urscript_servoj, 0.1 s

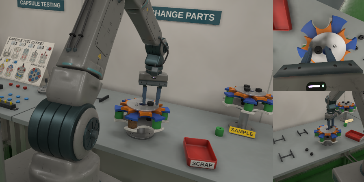R joints -15 29 -10 100 6 52 149, 566 60 152, 0 0 -100, -54 84 0, 42. Torso joints 549. Base. Camera -242 -330 476, 83 47 -30, 52 -85 8
servoj([-0.2579, 0.5019, -0.1816, 1.7523, 0.1067, 0.9015, 2.6042])
rq_move(157)
set_torso([0.549])
set_base([0.000, 0.000, 0.0000])

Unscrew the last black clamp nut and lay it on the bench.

servoj([-0.2549, 0.5028, -0.1792, 1.7638, 0.1122, 0.8811, 2.5989])
rq_move(250)
